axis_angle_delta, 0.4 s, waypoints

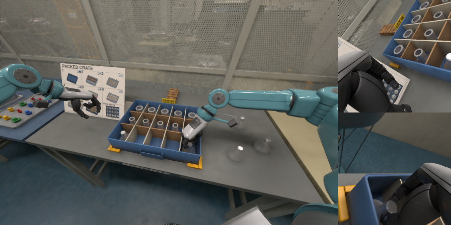R 386 -195 927, 0 0 -100, -17 99 0, 9, tips 15 30 124, 16 62 125, 7 45 62. L 619 180 1017, 0 0 -100, -54 84 0, 20, tips 15 -22 124, 15 -71 125, 7 -43 74. Base. Head -18 41. Camera 156 -27 1349, 71 -24 -66, -31 -95 0

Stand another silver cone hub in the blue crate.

right position: 0.0 0.0 0.4; rotation: 0.30 -0.88 -0.36 0.3; gripper: 1.4; thumb: 0.0 -0.3 0.0; index: 0.0 0.3 0.0; middle: 0.0 0.0 0.0
left position: 0.0 0.0 0.0; rotation: 0.82 0.48 0.30 0.6; gripper: 1.9; thumb: 0.0 0.0 0.0; index: 0.0 0.1 0.0; middle: 0.0 0.0 0.0
base: 0.0 0.0 0.0
head: 0.1 0.0
